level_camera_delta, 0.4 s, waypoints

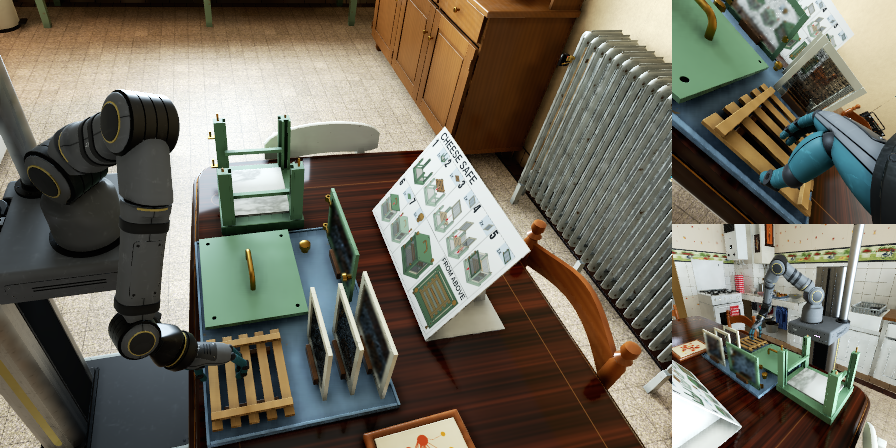R -147 838 463, 4 100 1, 97 -4 24, 51, tips 13 9 105, 17 72 105, 4 72 105. Base. Camera 889, 6 69 72, 100 -8 0

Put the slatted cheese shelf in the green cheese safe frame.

R500519500500500500502t500499500i500500500m500500500
